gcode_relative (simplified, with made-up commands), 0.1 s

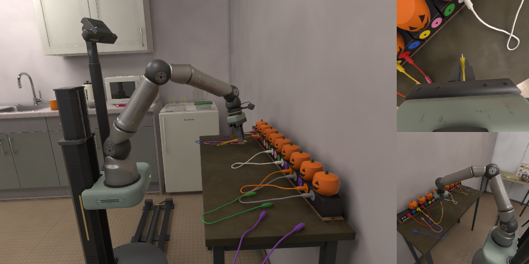R 606 79 76, 20 -14 -97, -55 -84 0, 10. Base. Camera 402 -1018 418, 0 97 -26, 100 -1 -5

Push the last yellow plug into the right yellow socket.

G91 G1 X10.0 Y6.3 Z-0.8 A-0.1 B0.1 C6.2 S0.0
